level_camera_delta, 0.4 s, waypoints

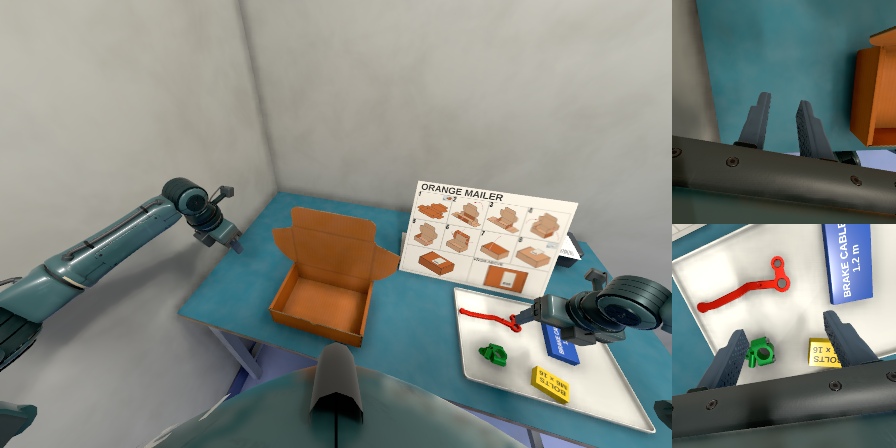R 470 514 222, 10 97 24, 92 0 -40, 78. L -281 457 417, 7 97 25, 86 6 -51, 28. Base. Head 0 42. Camera 629, 0 67 74, 100 0 0

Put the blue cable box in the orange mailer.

R591505484495503503500 L500500500 B500500500 E501500
